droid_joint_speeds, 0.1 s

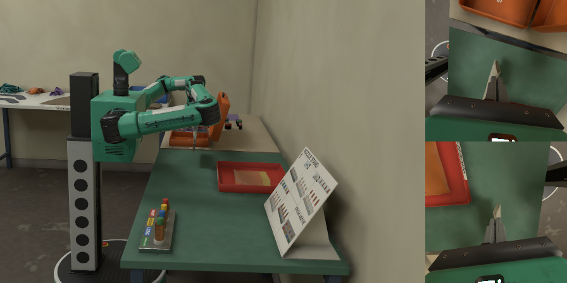R joints 102 4 -80 105 -77 98 7, 410 103 204, 3 -1 -100, -100 -10 -2, 2. L joints 120 71 -98 129 -71 99 -26, 412 321 205, 2 0 -100, 100 9 2, 2. Torso joints 515. Base. Camera 433 -2031 713, 3 97 -26, 100 -2 5

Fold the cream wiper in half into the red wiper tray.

[-0.02, 0.21, -0.01, 0.02, -0.10, 0.01, -0.21, 1.00, -0.08, -0.27, 0.03, -0.19, -0.01, -0.10, 0.06, 1.00, 0.000, 0.000, 0.000, 0.00]
